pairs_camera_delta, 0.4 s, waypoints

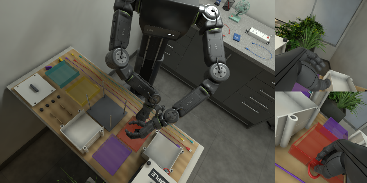R 30 194 1018, -7 56 83, -60 64 -48, 4, tips 13 31 104, 20 47 105, 4 47 104, -8 34 50, -18 34 46. L -40 168 772, -91 -10 41, 32 -79 52, 28, tips 13 -19 104, 20 -59 105, 5 -60 105, -9 -34 55, -18 -33 50. Base. Camera 1010, 14 -50 -85

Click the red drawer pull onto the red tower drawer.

R: position x=-2 y=+5 z=+8 rotation rx=+0.0 ry=+0.0 rz=+0.0 grip=-4 thumb thumb_x=+5 thumb_y=+35 thumb_z=-21 index index_x=-4 index_y=-16 index_z=-8 middle middle_x=+0 middle_y=-15 middle_z=-8 ring ring_x=+0 ring_y=+1 ring_z=-2 little little_x=+0 little_y=+0 little_z=-1 | L: position x=+0 y=+0 z=+0 rotation rx=+0.0 ry=+0.1 rz=+0.0 grip=+1 thumb thumb_x=+0 thumb_y=+0 thumb_z=+0 index index_x=+0 index_y=-1 index_z=+1 middle middle_x=+0 middle_y=-1 middle_z=+0 ring ring_x=+0 ring_y=+0 ring_z=+0 little little_x=+1 little_y=+0 little_z=-1 | base forward=+0 left=+0 turn_left=+0.0
